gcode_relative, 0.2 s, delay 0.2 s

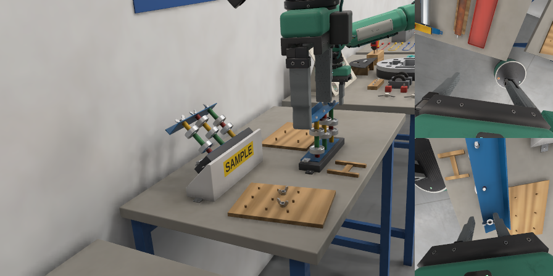R 554 -410 185, -1 0 -100, 99 -12 -1, 43. L 392 580 453, 0 0 -100, 0 -100 0, 110. Base. Camera 263 1134 611, 43 -84 -32, -90 -43 -10

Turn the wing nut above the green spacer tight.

T1 G91 G1 X-14.7 Y-6.3 Z-0.8 A0.0 B0.0 C0.0 S43.8
T2 G91 G1 X-0.4 Y-1.0 Z0.6
